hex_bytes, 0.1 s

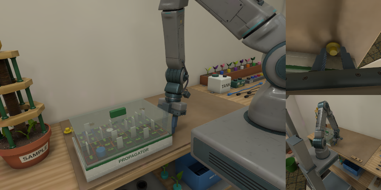R 78 390 651, -18 97 -17, 70 1 -71, 31. Camera 1206, -2 34 94, 100 7 0

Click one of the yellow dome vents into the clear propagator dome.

800800800800800800E4A
